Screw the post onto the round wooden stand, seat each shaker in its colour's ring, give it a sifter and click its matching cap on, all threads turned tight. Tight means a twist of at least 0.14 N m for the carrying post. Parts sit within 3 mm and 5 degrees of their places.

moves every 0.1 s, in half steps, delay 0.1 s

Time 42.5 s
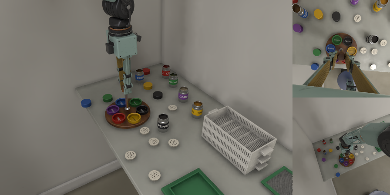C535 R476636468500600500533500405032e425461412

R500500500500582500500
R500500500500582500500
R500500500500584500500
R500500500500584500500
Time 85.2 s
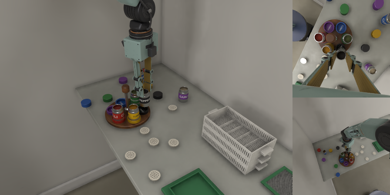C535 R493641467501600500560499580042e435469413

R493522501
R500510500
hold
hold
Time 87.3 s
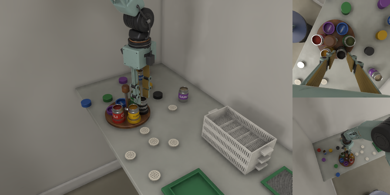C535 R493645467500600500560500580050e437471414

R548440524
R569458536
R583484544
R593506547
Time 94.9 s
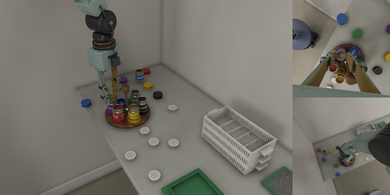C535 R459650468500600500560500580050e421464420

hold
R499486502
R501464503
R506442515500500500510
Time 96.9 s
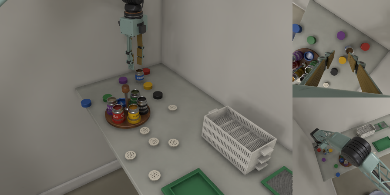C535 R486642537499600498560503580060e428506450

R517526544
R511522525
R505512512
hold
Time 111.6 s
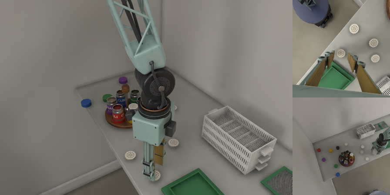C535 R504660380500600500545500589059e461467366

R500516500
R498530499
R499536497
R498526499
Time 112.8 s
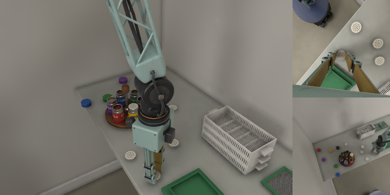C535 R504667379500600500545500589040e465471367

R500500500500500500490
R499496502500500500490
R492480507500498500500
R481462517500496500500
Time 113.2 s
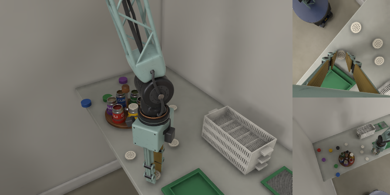C535 R503666380500600500545500589040e464470367

R462450536500486500500
R445450554500476500500
R431458567499472502500
R426464571501470503500
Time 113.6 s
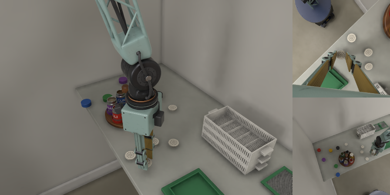C535 R493655390501600499532500595040e453461373

R429470575501468503500
R430470576503468504500
R438470582503470504500
R445472586502470505500
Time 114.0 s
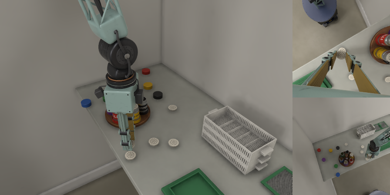C535 R479649406502600499510500600040e440455384

R453472593500468504500
R463472596501468503500
R472472599503470502500
R479474603503470502500
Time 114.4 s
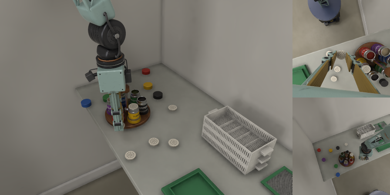C535 R471643425501600498487502599040e429452394

R485476606503470502500
R487480605503468504500
R490490593503472502500
R491504578503478502500
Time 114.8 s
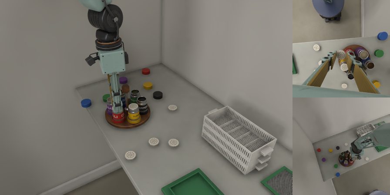C535 R468639446500600498466502594040e423454404

R493520553504486500500
R497526530
R499520513
hold
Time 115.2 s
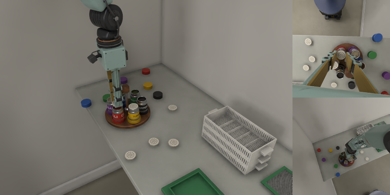C535 R467643454500600499461501592040e424458409

hold
hold
R503510499
R504520497
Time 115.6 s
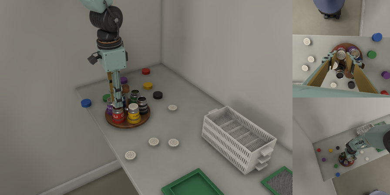C535 R467643453500600500461500592040e424458409

R503522499
R500516500
R498508499
hold
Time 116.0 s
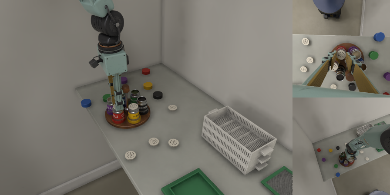C535 R467647453500600500461500592040e426460410

hold
hold
R500500500499500502510
R500500500500500500509
hold
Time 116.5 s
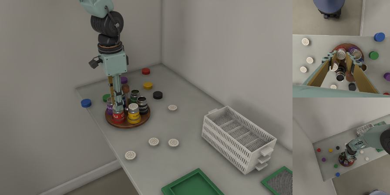C535 R467647453500600500461500592043e426460410

R500500500
R500496500
R501476498
R502452492500500500510
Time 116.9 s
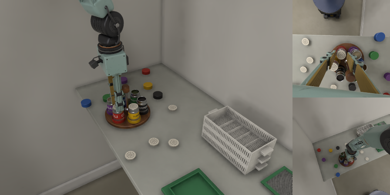C535 R467646453500600500461500592049e425459410

R507440479
R511446463
R518470439
R523498421
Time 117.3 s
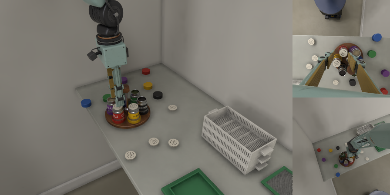C535 R469635448501600501461500592059e422451401

R528526413
R527542410
R528552408
R527554410
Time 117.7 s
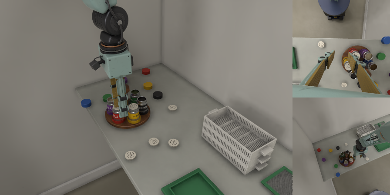C535 R474641430500600501461499592059e432453393

R525556409
R526554412
R523550421
R520548436
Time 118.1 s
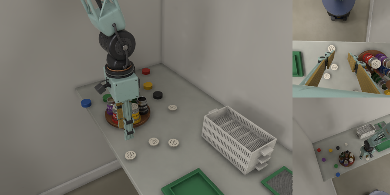C535 R480652411500600501461499592059e444459386

R513540457
R507534474
R503518490
R502506497
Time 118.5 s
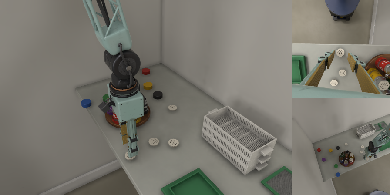C535 R482660403500600501461499592059e450464385

hold
hold
R498516499
R498530499
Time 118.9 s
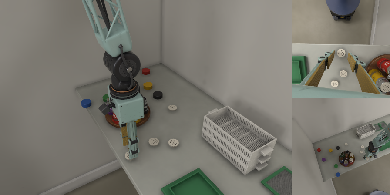C535 R482660403500600500461500592059e451464385

R499536497
R501526498
hold
R500504500
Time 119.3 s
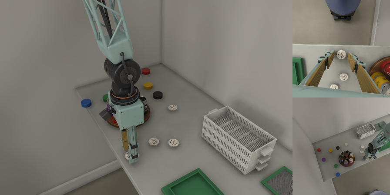C535 R482667402500600500461500592059e454469387

hold
R500500500500500500460
R500500500500500500460
R500500500500500500460
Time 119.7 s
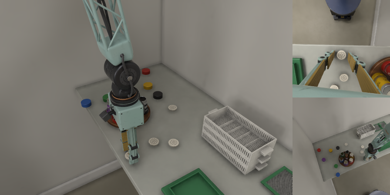C535 R482667402500600500461500592057e454468387

R500500500500500500460
R500500500500500500460
hold
R498486503
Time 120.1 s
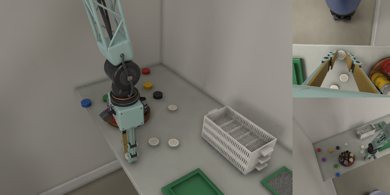C535 R482667402500600500461500592040e454468387

R498462508
R493438521
R487424541
R476426564
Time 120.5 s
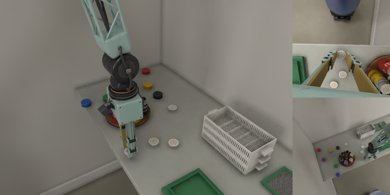C535 R481658405501600500461500592040e445460386

R470436582
R466452593
R465462600501498503500
R463466603
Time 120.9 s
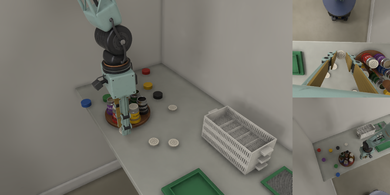C535 R475645422501600499461501592040e432454394

R463468603
R464470601
R464470601
R464474601
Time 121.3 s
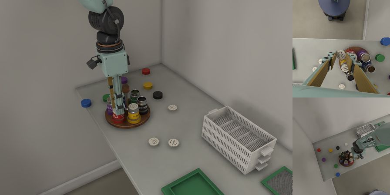C535 R468638443501600498460502592040e422453403

R463482603
R465498595
R472522576
R481536551
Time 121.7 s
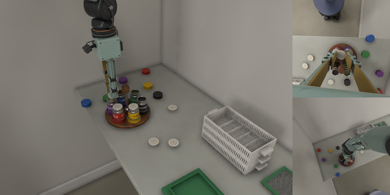C535 R461636463501600498460502592040e416456413

R492542527
R497532510
R499518502
hold
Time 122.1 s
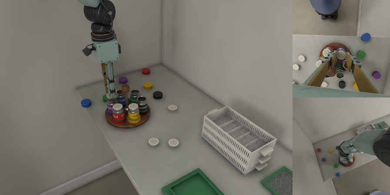C535 R459643468500600500460500592040e418460417

hold
hold
R502510501
R502520501
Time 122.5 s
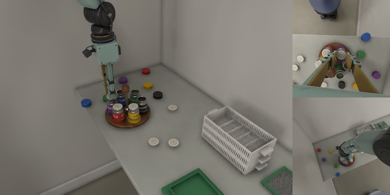C535 R459643468500600500460500592040e418460418

R500524500
R500516500
R500506500
hold
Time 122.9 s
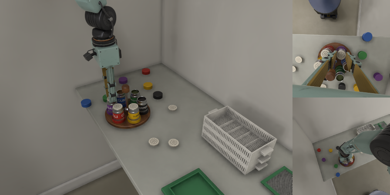C535 R459647468500600500460500592040e420462419

hold
R500502500500500500510
R500502500500500500509
hold
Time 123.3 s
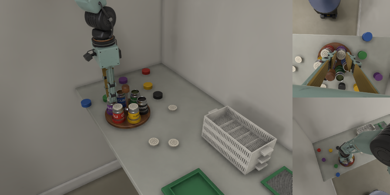C535 R459647468500600500460500592045e420462419

hold
R501486498
R500460496
R504438484500500500510
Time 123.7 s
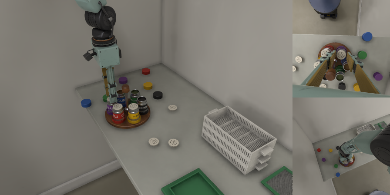C535 R459642468500600500460500592049e418460417

R511430467
R521450445
R528478422
R535510408
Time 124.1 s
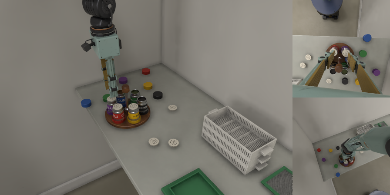C535 R462633458500600501460499592059e417452407

R541530402
R550540406
R559546414
R570546424
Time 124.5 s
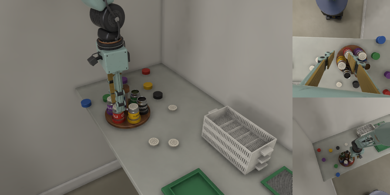C535 R472641438499600501460499592059e428454399

R579546432
R589546442
R595546452
R593546460
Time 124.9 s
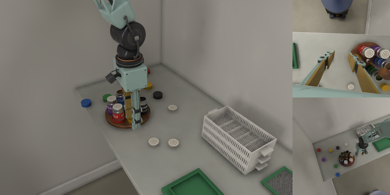C535 R490650426498600501460498592059e444462393

R583544466
R565542474
R544538486
R524526493
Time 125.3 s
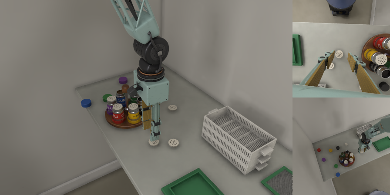C535 R504659420498600501460499592059e455471391

R510512499
R502502501
hold
hold
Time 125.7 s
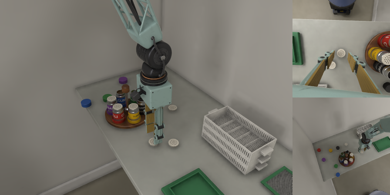C535 R505660420500600500460500592059e456472391

R498516499
R498532499
R499536497
R501526498
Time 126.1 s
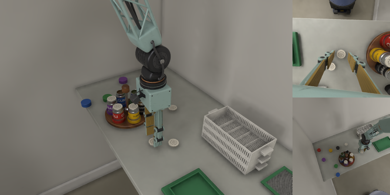C535 R505665420500600500460500592059e458476392

R500512500
hold
hold
R500500500500500500460
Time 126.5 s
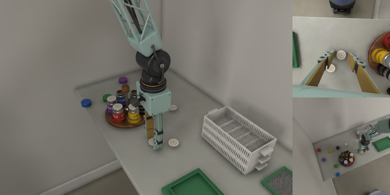C535 R505667420500600500460500592059e459477393

R500502500500500500460
R500500500500500500460
R500498500500500500460
R500500500500500500460
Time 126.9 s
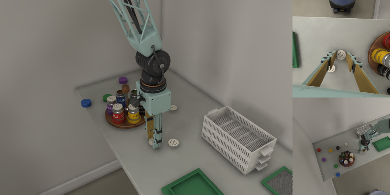C535 R505667420500600500460500592040e459477393

R500500500500500500490
R500496500500500500490
R499474502500500500490
R498448508
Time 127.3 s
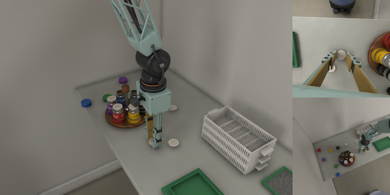C535 R505665420500600500460500592040e458475392

R494422524
R490412543
R483418564
R479434582
